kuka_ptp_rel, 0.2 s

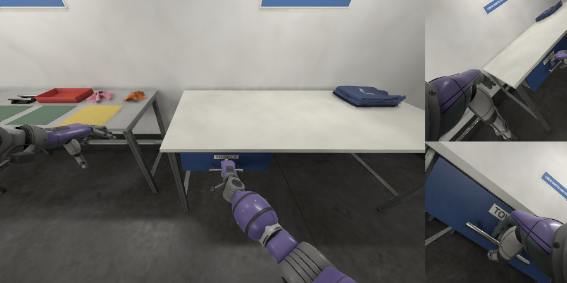R joints 53 4 -35 59 -46 -28 72, 659 -63 683, 50 0 -87, 87 1 50, 30, tips 15 24 124, 24 70 125, 6 69 125, -10 40 66. L joints 94 89 -72 107 91 -32 -4, 522 379 963, 24 -9 -97, -91 33 -26, 96, tips 15 12 123, 24 -106 124, 7 -106 125, -10 -40 66. Torso joints 400. Base. Head 0 40. Camera 181 0 1290, 76 0 -65, 0 -100 0

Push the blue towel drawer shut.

R: PTP_REL {A1 -1.31, A2 1.49, A3 -0.69, A4 5.17, A5 4.00, A6 -2.72, A7 -3.72}
R: GRIP(31.1)
R: SET_middle({middle_x 0.0, middle_y 1.4, middle_z 0.0})
L: PTP_REL {A1 0.00, A2 -0.03, A3 0.00, A4 -0.05, A5 0.03, A6 0.00, A7 -0.04}
